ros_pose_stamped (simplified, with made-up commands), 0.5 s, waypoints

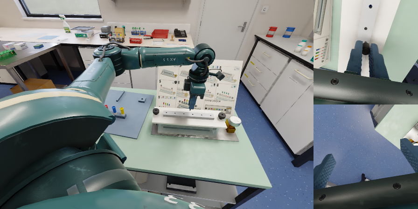R 397 -127 442, 0 0 -100, 0 100 0, 110. L 481 272 157, -1 0 -100, -76 -65 1, 12. Base. Head 47 40. Camera 87 63 513, 52 56 -64, 74 -68 0
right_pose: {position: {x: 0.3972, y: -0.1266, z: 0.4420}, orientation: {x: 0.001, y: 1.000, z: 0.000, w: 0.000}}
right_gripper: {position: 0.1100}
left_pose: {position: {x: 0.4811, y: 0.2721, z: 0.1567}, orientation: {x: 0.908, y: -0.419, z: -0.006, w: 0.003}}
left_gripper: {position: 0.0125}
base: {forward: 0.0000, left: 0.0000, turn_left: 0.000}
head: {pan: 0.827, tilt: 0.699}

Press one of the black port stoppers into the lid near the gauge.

right_pose: {position: {x: 0.3969, y: -0.1265, z: 0.4424}, orientation: {x: 0.001, y: 1.000, z: 0.001, w: 0.000}}
left_pose: {position: {x: 0.5449, y: 0.2028, z: 0.1456}, orientation: {x: 0.914, y: -0.406, z: 0.000, w: -0.001}}
left_gripper: {position: 0.0000}
base: {forward: -0.0001, left: 0.0001, turn_left: 0.000}
head: {pan: 0.825, tilt: 0.699}
